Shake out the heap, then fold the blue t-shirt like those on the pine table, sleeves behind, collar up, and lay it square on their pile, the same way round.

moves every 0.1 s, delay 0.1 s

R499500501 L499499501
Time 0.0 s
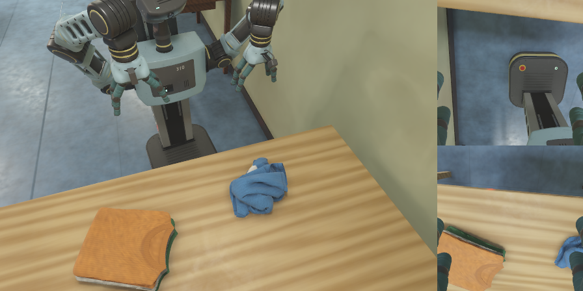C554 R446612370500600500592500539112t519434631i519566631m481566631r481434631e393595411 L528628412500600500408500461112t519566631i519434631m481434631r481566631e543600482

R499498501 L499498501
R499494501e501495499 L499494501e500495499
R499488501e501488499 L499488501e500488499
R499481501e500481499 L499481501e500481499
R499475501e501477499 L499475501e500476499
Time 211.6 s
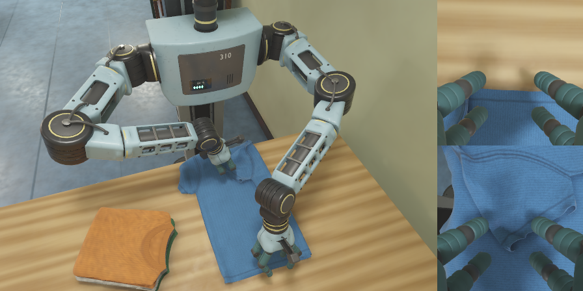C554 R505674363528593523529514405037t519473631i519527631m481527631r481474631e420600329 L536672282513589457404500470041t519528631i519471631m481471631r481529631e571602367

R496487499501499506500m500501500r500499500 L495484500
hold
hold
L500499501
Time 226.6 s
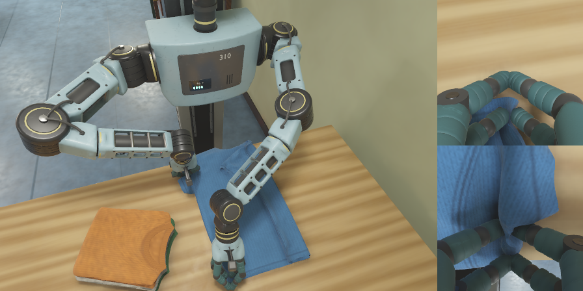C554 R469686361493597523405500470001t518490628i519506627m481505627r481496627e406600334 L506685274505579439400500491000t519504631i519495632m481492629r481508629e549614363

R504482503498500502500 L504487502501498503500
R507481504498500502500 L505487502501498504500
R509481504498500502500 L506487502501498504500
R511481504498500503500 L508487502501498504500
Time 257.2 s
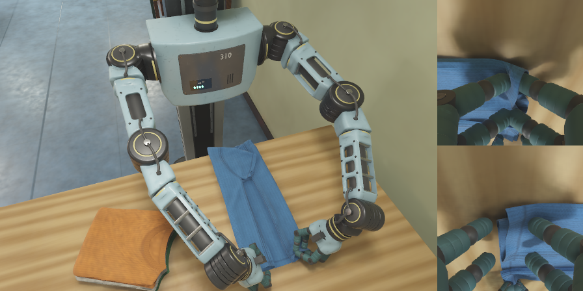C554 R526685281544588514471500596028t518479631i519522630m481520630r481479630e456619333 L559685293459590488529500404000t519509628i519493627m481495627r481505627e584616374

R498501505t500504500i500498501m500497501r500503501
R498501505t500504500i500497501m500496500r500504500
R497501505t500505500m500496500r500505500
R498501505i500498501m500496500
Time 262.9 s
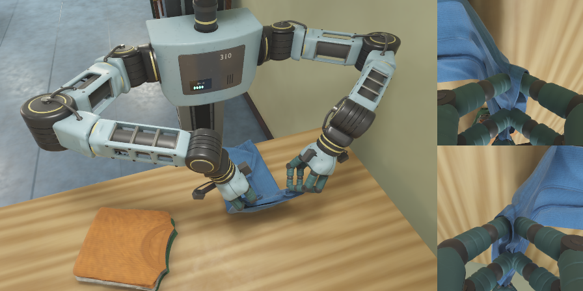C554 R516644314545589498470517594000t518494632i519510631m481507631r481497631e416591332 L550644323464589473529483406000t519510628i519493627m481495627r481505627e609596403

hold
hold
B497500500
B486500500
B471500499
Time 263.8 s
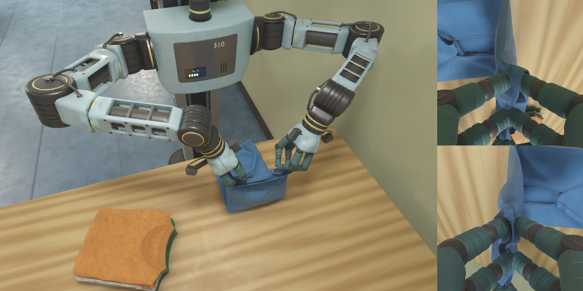C554 R510644334545589497471518594000t518494632i519510631m481507631r481497631e411590348 L544644342464589473529483406000t519510628i519493627m481495627r481505627e605596419

B443500499
B450500499
B461500499
B474500500
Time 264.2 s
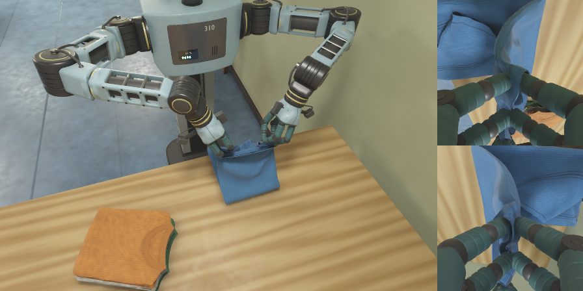C554 R504644354545589497471518594000t518494632i519510631m481507631r481497631e404591371 L537644362464589473528483406000t519510628i519493627m481495627r481505627e597596442

hold
L500501497500500500500
hold
hold
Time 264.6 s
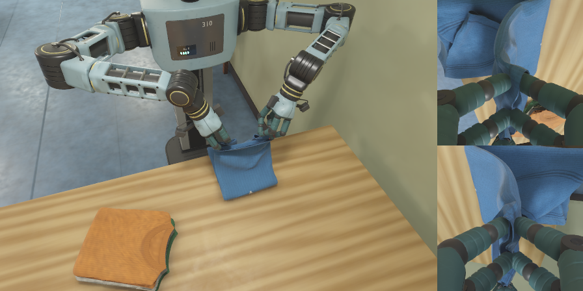C554 R502644359545589497471517594000t518494632i519510631m481507631r481497631e402591377 L536644367464589473528483406000t519510628i519493627m481495627r481505627e595596448

hold
hold
hold
hold
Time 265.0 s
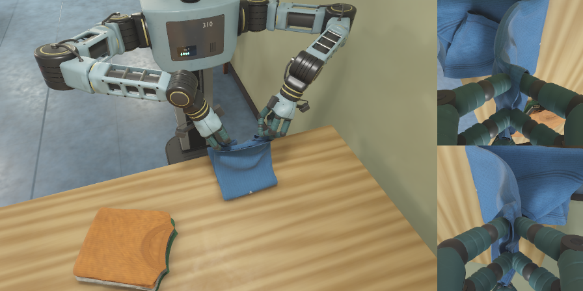C554 R502644360545589497471518594000t518494632i519510631m481507631r481497631e402591377 L535644368464589473528483406000t519510628i519493627m481495627r481505627e596596448

L500501500
hold
hold
hold
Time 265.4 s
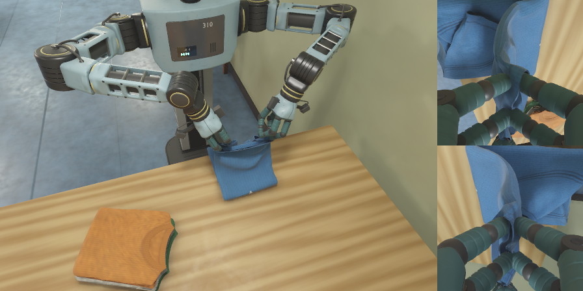C554 R502644359545589498471517594000t518494632i519510631m481507631r481497631e402591377 L536644367464589473528483406000t519510628i519493627m481495627r481505627e596596448

hold
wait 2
R500500500 L500499500 B499500500
R500499498 L500499498 B497500500
R501499497 L500499497 B496500500
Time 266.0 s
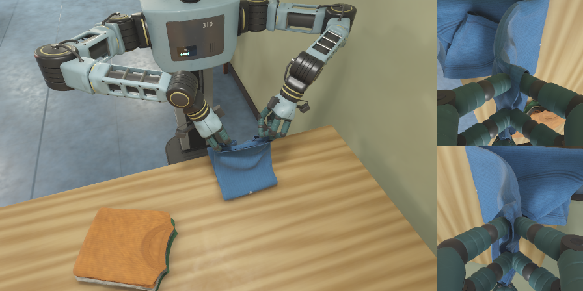C554 R502644359545589497471517594000t518494632i519510631m481507631r481497631e402591377 L536644368464589473528483406000t519510628i519493627m481495627r481505627e596596448

R501499496 L501499496 B495500500
R501500494 L502500494 B493500500
R502500492 L502500491 B492500500
R502499490 L502499491 B491500501
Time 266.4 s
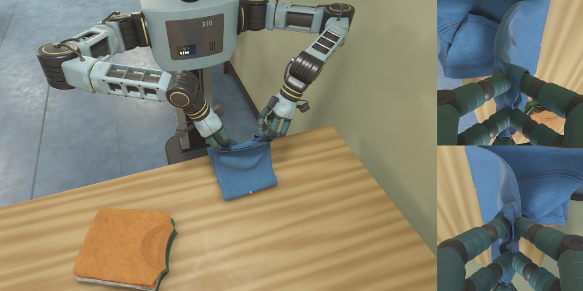C554 R502644360545589498471517594000t518494632i519510631m481507631r481497631e402591379 L536644368464589473528483406000t519510628i519493627m481495627r481505627e594596449

R503499489 L503499489 B490500501
R503499488 L503499488 B489500500
R503499488 L504499487 B488500500
R503499486 L504499486 B487500500
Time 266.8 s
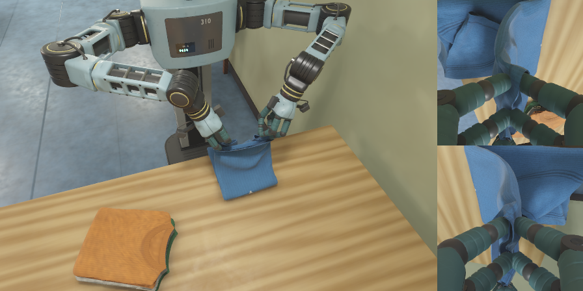C554 R502644360545589498471517594000t518494632i519510631m481507631r481497631e403592382 L536644368464589473528483406000t519510628i519493627m481495627r481505627e592597451

R504499485 L504499485 B486500501
R505499484 L504499484 B485500501
R505500483 L504500483 B484500501
R505499482 L505499483 B484500500
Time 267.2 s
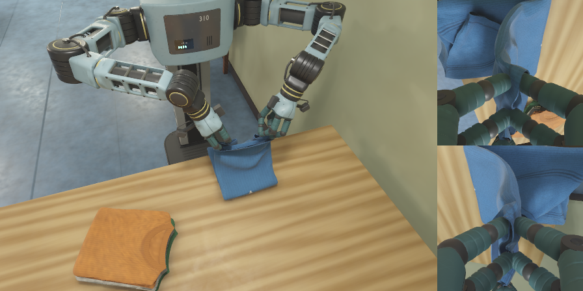C554 R502644360545589498471517594000t518494632i519510631m481507631r481497631e405592387 L536644368464589473528483406000t519510628i519493627m481495627r481505627e588597453

R505499482 L505499482 B484500500
R505499481 L506499481 B483500500
R505500481 L506500481 B483500501
R505500481 L505499481 B483500501
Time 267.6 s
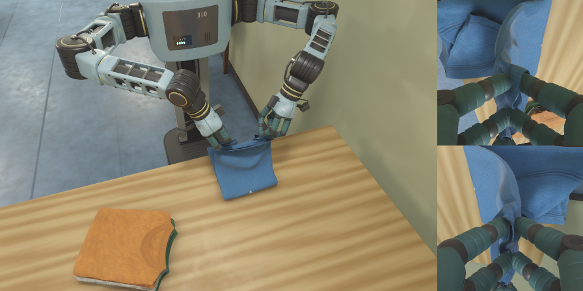C554 R502644360545589498470517594000t518494632i519510631m481507631r481497631e407594393 L536644368464589473528483406000t519510628i519493627m481495627r481505627e583597455

R506499481 L505499481 B483500501
R506499480 L505499481 B482500500
R505499481 L506499481 B483500500
R505499481 L505499481 B483500500
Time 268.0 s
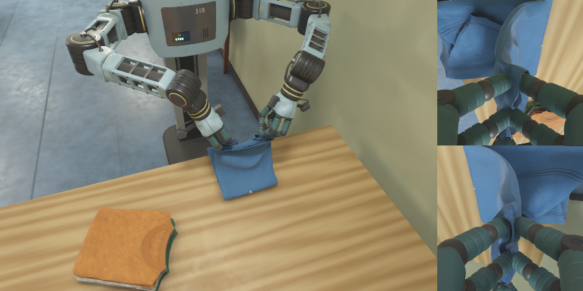C554 R503644360545589498470517594000t518494632i519510631m481507631r481497631e411595399 L536644369464589473529483406000t519510628i519493627m481495627r481505627e578598457

R505499481 L505499481 B483500501
R505500482 L505500482 B484500501
R505499484 L505499483 B485500501
R505500483 L505500483 B485500500
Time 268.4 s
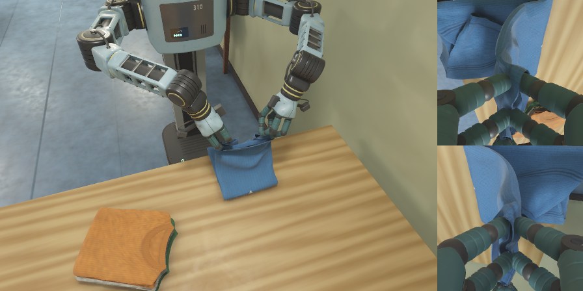C554 R503644360545589498470517594000t518494632i519510631m481507631r481497631e415596406 L536644369464589473529483406000t519510628i519493627m481495627r481505627e571598459

R504500483 L505500484 B485500500
R504499485 L504499485 B486500500
R504499487 L504498487 B488500501
R504499488 L503499487 B489500501
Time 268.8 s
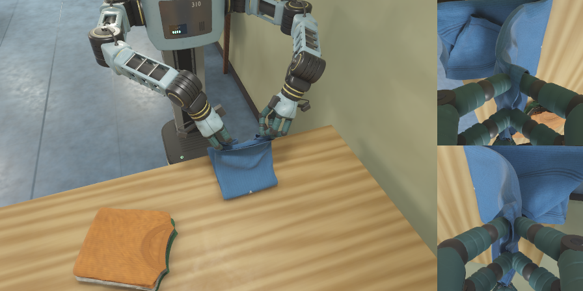C554 R503644360545589498470517594000t518494632i519510631m481507631r481497631e420598412 L537644369464589473529483406000t519510628i519493627m481495627r481505627e563599460

R503500488 L503500488 B489500500
R503500490 L502500489 B490500500
R502499492 L502499492 B492500500
R501499494 L502499494 B493500500
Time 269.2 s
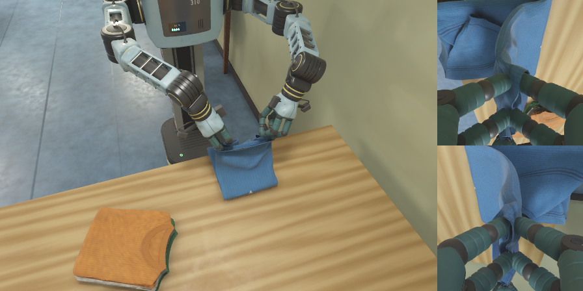C554 R503644360545589498470517594000t518494632i519510631m481507631r481497631e426598418 L537644369464589473529483406000t519510628i519493627m481495627r481505627e556599461

R501499494 L502500494 B494500500
R500499496 L501499496 B495500500
R500499498 L500499498
B498500500
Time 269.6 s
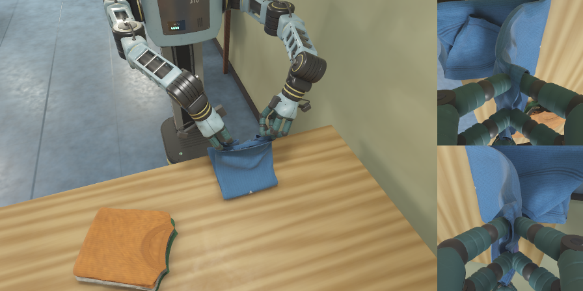C554 R503644360545589498470517594000t518494632i519510631m481507631r481497631e433599423 L537644368464589473529483406000t519510628i519493627m481495627r481505627e549600460

hold
hold
R498499503
hold
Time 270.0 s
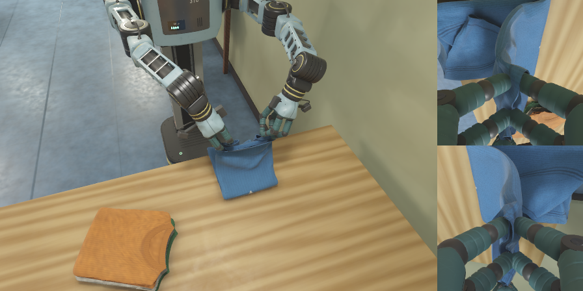C554 R503644360545589498470517594000t518494632i519510631m481507631r481497631e436599425 L537644368464589473529483406000t519510628i519493627m481495627r481505627e548600460

hold
hold
hold
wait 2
Re506504503 Le495503498
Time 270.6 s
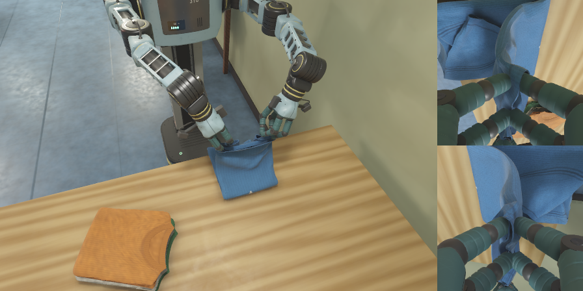C554 R504644359545589498470517594000t518494632i519510631m481507631r481497631e437599426 L537644368464589473529483406000t519510628i519493627m481495627r481505627e548599460

Re510505506
R498499504e511507506 Le493506497
Re506506503
R498499505
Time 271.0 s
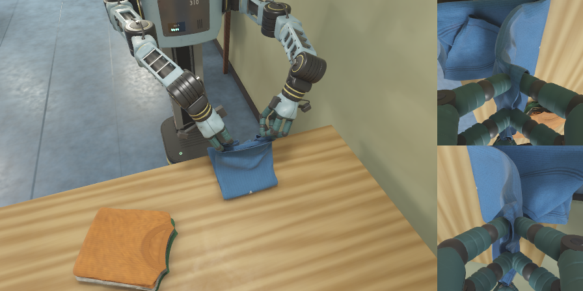C554 R503644359545589498470517594000t518494632i519510631m481507631r481497631e440600427 L537644368464589473529483406000t519510628i519493627m481495627r481505627e547600460

Re496504498 Le494505498
R497500504
hold
hold
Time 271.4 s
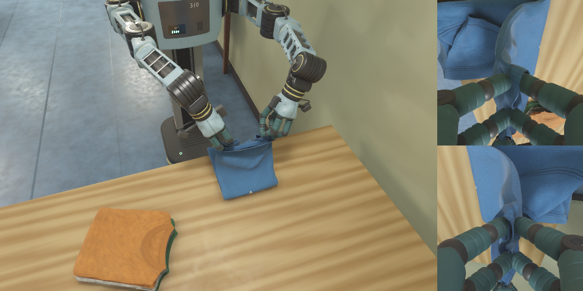C554 R504644360545589498470517594000t518494632i519510631m481507631r481497631e439602427 L537644368464589473529483406000t519510628i519493627m481495627r481505627e546602459

hold
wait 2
R497500504498500500500 L498500506499500499500
R496501507497500499500 L497501510497500499500
R495501510496500499500 L496501514496500498500
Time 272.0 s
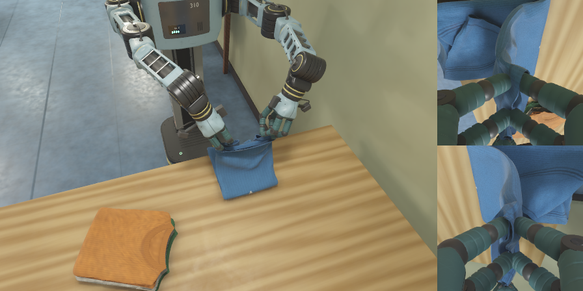C554 R504644360545589497470518594000t518494632i519510631m481507631r481497631e437602426 L537644368465589472529482406000t519510628i519493627m481495627r481505627e547602460

R495502513496501499500 L494502516495500498500
R495503513495501499500 L494503517495500498500
R495505513495501499500 L495504517495500498500
R495506513494500499500 L495505517495500498500
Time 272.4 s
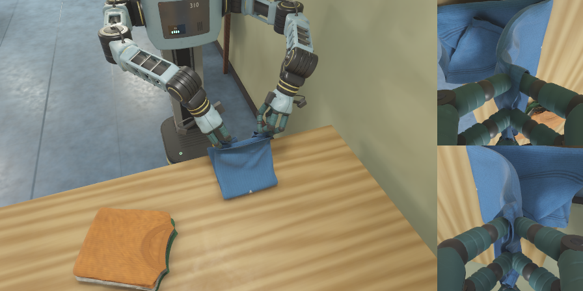C554 R502645363546589491471524593000t518494632i519510631m481507631r481497631e422601421 L535645373467588467529476407000t519510628i519493627m481495627r481505627e560602467

R495506513494500498500 L494506517495500498500
R495508514494500499500 L494508517494500497500
R495510515494500499500 L494510517494500497500i500527482
R495513516494500499500e482498499 L494513516494500497500
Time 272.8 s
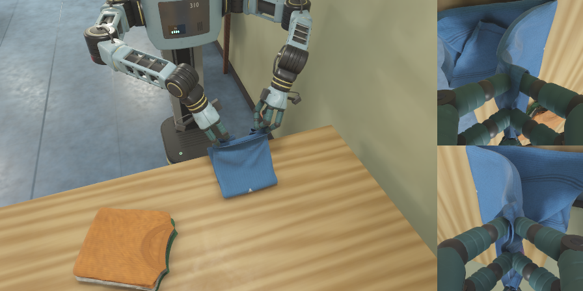C554 R501648367547587485472531591000t518494632i519510631m481507631r481497631e412601419 L534648378470587461528469409000t519510628i519494626m481495627r481505627e568602474

R495516516493500499500 L494516516494500497500
R494518515493501499500 L494518515494500497500
R494520516493501499500 L494520515494500497500
R494520516493501499500 L495521515494500497500
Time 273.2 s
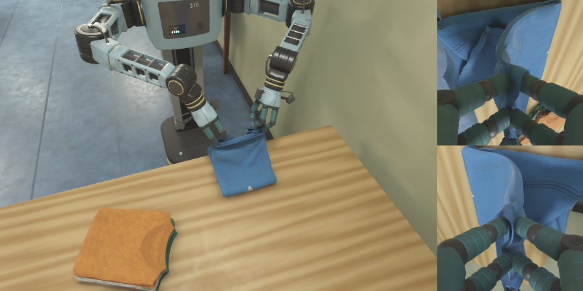C554 R499653371548585477473539588000t518494632i519510631m481507631r481497631e406600419 L532653383474585454527461412000t519510628i519494626m481495627r481505627e573604480

R495521516493500499500 L495520515494499497500
R495520516493500499500 L495520516494499497500
R495520516494500499500 L494519515494499497500
R495519516493500499500 L494520515494500497500
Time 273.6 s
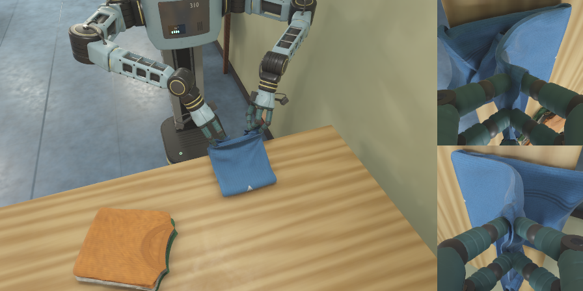C554 R498661376549582470474546585000t519494632i519510631m481507631r481497631e401600419 L531661388477582448527454415000t519510628i519494626m481495627r481505627e576606484

R495519515493501500500 L494519515494500497500e505503508
R495519514493501500500 L494519515494500497500
R495519514494501499500 L495518514494499497500
R495519514494500499500 L494518513494499497500
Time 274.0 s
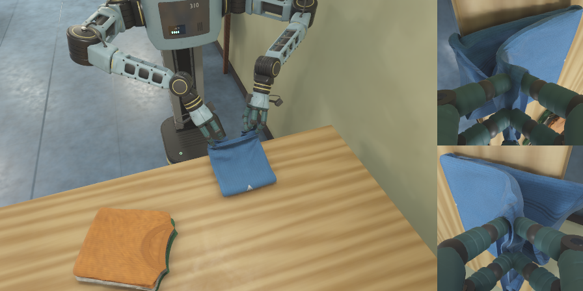C554 R496667381549579463475553581000t519494632i519509631m481507631r481497631e398602419 L529667392480579442525447419000t519510628i519494626m481495627r481505627e579607488

R496518514494500499500e499509499 L494518513494499497500
R496518513494501499500e500510499 L495518512494499497500
R496518512494501499500e501511499 L496518512495499497500
R496517511494501500500 L496517512495500497500
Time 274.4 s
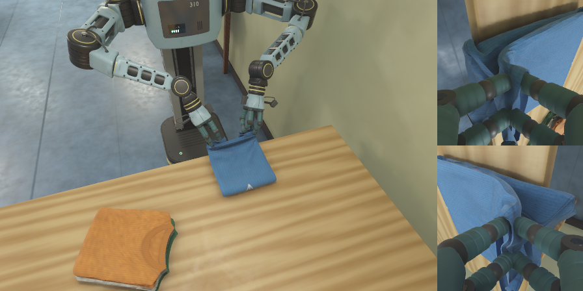C554 R495674385549576457476559577000t519494632i519509631m481507631r481497631e397604419 L527674396484575436524440423000t519510628i519494626m481495627r481505627e580610490

R497515511495501500500 L496515511496500498500
R497515510495501500500 L497515510496499498500
R497513509495501499500 L497514509496499498500
R497512507496501500500 L497512507496499497500t499479488
